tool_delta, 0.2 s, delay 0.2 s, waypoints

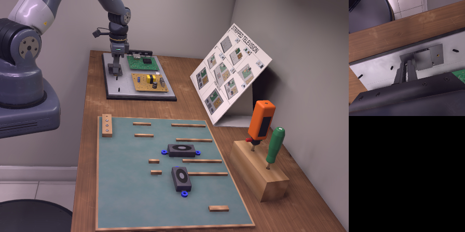R -158 587 1387, 0 100 0, -21 0 98, 8. Base. Camera 635, 7 48 87, 99 -14 0

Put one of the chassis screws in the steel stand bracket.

R500500499500500500509 B500500500
